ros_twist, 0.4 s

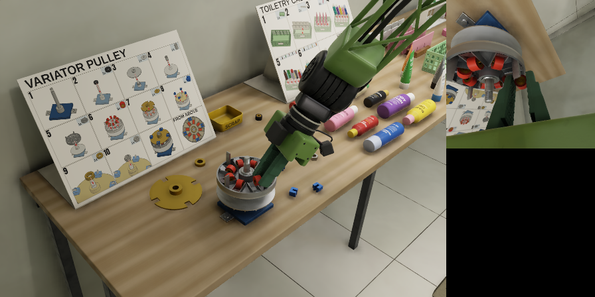R 867 37 910, 29 46 -84, -85 52 -1, 18. Base. Camera 486 640 1495, 50 -64 -58, -79 -62 0

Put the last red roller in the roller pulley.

twist: {linear: {x: 0.001, y: 0.000, z: -0.033}, angular: {x: 0.00, y: 0.00, z: 0.00}}
gripper: {position: 0.031}
cmd_vel: {linear: {x: 0.000, y: 0.000}, angular: {z: 0.000}}
